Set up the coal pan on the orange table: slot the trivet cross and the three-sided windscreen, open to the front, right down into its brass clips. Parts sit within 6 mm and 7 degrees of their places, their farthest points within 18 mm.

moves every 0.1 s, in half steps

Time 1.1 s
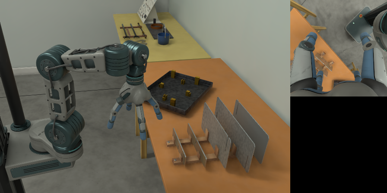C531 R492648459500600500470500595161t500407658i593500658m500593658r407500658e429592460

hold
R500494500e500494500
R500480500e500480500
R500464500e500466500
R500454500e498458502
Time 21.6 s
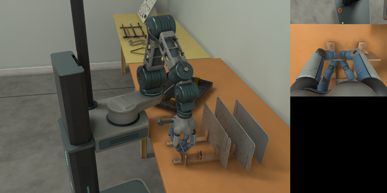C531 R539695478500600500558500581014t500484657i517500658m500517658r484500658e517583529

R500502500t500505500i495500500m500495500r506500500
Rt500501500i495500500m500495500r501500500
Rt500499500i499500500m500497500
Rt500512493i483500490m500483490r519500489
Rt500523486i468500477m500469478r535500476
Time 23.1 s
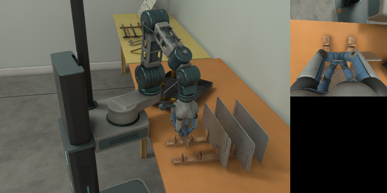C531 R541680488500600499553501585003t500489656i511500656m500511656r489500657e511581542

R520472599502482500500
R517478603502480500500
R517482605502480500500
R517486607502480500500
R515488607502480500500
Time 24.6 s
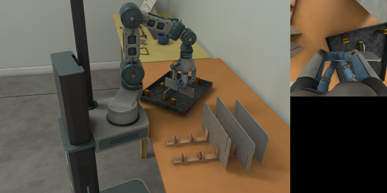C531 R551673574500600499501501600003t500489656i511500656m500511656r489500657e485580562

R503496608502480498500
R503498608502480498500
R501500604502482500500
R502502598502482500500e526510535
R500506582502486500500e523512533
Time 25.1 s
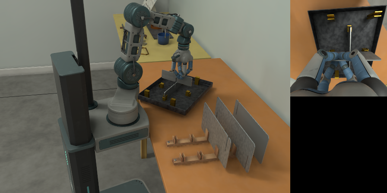C531 R551673602500600499484501599003t500489656i511500656m500511656r489500657e491582569

R499508564502488500500e519510527
R502514536
R501516512i461499466r541499465
R500512500i461499466r541499465
R500502498i461499466m499461466r541499465
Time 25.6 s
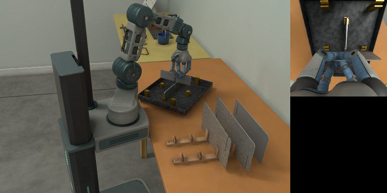C531 R551677608500600499480501598003t500489656i511500656m500511656r489500657e495583573

Ri461499466m499461466r541499465
Ri461499466m499461466r541499465
Ri461499466m499461466r541499465
Ri461499466m499461466r541499465
R500504500502498502500i461499466m499461466r541499465
R500514500504498502500i461498466m499461466r541498465
R500520498504500502500i461498466m499461466r541498465
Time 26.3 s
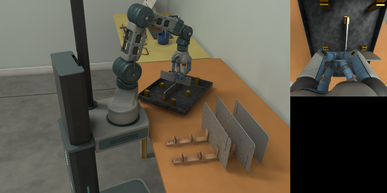C531 R551679608499600501479499598003t500489656i511500656m500511656r489500657e495583573

R500520498i461498466m499461466r541498465
R500518500i461498466m499461466r541498465
R500518500i461498467m499461466r541498465
R500518500i461498467m499461466r541498465
R500520498t500526483i461498467m499461466r541498465
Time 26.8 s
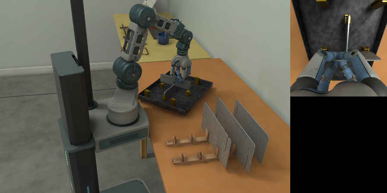C531 R551684609499600501480498598003t500489656i511500656m500511656r489500657e498584574

R500520500i461498467m499461466r541498465
R500518500i461498467m499461466r541498465
R500516500i461498466m499461466r541498465
R500518498i461498466m499461466r541498465
R500520500i461498467m499461466r541498465
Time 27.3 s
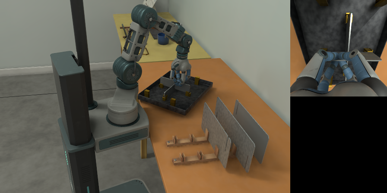C531 R551690608499600501480498598003t500489656i511500656m500511656r489500657e500585576

R500524500i461498467m499461466r541498465
R500524500i461498467m499461466r541498465
R498522500i461498467m499461466r541498465
R498520500i461498467m499461466r541498465
R498520500i461498467m499461466r541498465
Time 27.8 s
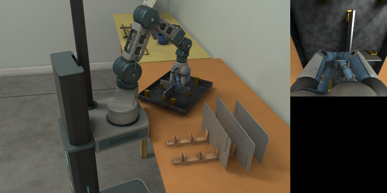C531 R551694608500600502480498598003t500489656i511500656m500511656r489500657e502586577

R500524500i461498467m499461466r541498465
Rt500527481m500462467
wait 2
R500512500t500514492i478500486m500478486r523500485
R500502500t500500501i501500500m500500501r500500501
R502502500t500498500i502500500m500502500r498500500
R504500498t500496500i504500500m500504500r496500500
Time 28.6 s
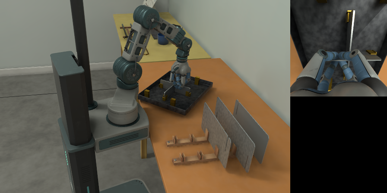C531 R551694608499600502480498598007t500487657i513500657m500513657r487500658e502586577

R506490494t500489499i510500500m500510499r488500499
R508474492t500487500i512500500m500513500r486500499
R511454488500502500500i511500500
R511438480500504500500t500496501i505500501m500505501r495500500
R520426465500506500500t500500501
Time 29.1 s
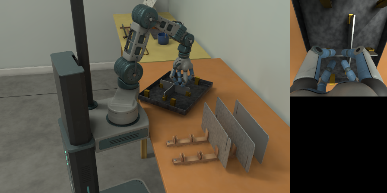C531 R554685606499600502481498598034t500473657i526500657m500526657r473500657e500584573

R528422447500510500500r501500501
R537430432500514502500
R544440422498516502500
R548452414498518502500
R550462410500518500500e517500483
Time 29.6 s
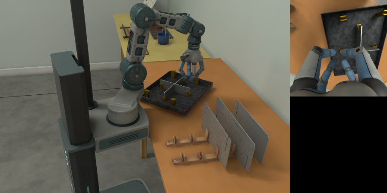C531 R563667588499600502494498600032t500474657i526500658m500525658r474500658e498582565

R550470408500518500500
R550474408498520500500
R554480406498520500500
R552484404498520500500
R552486404498520500500
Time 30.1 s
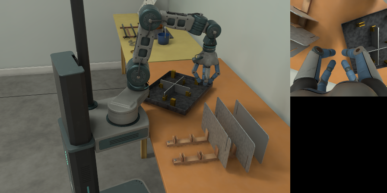C531 R577661563499600501512499599032t500474657i526500658m500525658r474500658e507582559

R552490404498520500500
R552492404500520500500
R552492404500520500500
R552494404498520500500
R552496406498518500500
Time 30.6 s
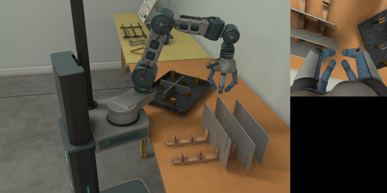C531 R591658537499600501530499595032t500474657i526500658m500525658r474500658e522584550

R552496406498518498500
R552496404500520498500
R552498404500520500500
R552502404498520500500e564526447
R550506406498520498500e558530447
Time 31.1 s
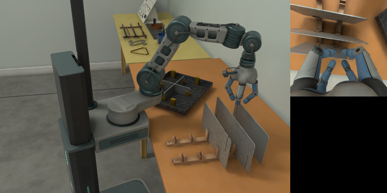C531 R605658511499600501546500589032t500474657i526500658m500525658r474500658e538589536

R548508412500518498500e555532442
R541514426500516498500
R533520441500512498500
R520520465498508498500
R509518482
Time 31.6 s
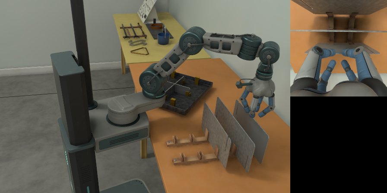C531 R615662493500600501558500582032t500474657i526500658m500525658r474500658e550596524

R502512494
hold
R500500500500500500500
hold
R500502500t500505500i495500500m500495500r506500500
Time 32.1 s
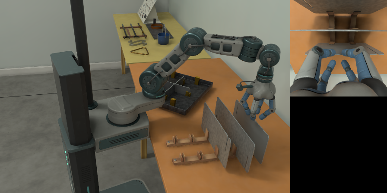C531 R616663493500600500558500582032t500474657i526500658m500525658r474500658e550596523

R500516500
R500534500t500505500i494500500m500495500r506500500
R498548500t500505500i494500500m500495500r506500500
R498552500t500505500i494500500m500495500r506500500
R500544500t500505500i494500500m500495500r506500500
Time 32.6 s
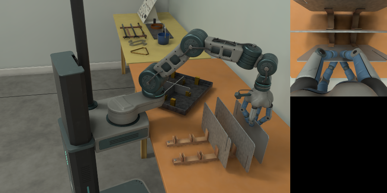C531 R615673493500600500558500582016t500483658i517500658m500518658r483500658e551597523

R500530502t500505500i494500500m500495500r506500500
R500516500t500505500i494500500m500495500r506500500
Rt500505500i494500500m500495500r504500500
Rt500501500i498500499m500499500r503500499
Rt500511493i482500489m500483490r519500488
Rt500522485i467500475m500467476r535500474
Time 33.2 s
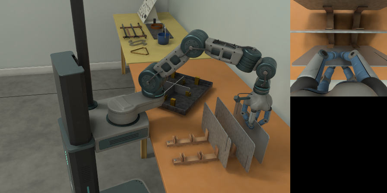C531 R615676493500600500558500582007t500487658i512500658m500513658r488500658e552598523

Rt500529478i457500463m500458464r543500462
Rt500527480i459500464m500460466
Ri460500465m500461467r541500464
Rt500526481
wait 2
R500496500
hold
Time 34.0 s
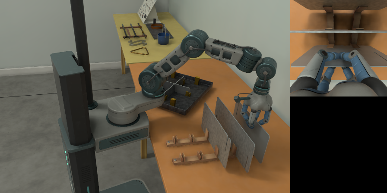C531 R615676493500600500558500582002t500490656i510500657m500511656r490500657e552598524

hold
hold
R500486500
R498472500
R498452502500502500500
R498432506500504500500
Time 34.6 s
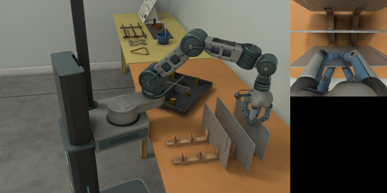C531 R615671493500600500558500581002t500490656i510500657m500511656r490500657e551597524

R495410512500506500500
R493400520500508500500
R488398534502514500500
R486402547502520502500
R479412561500526502500e477476515
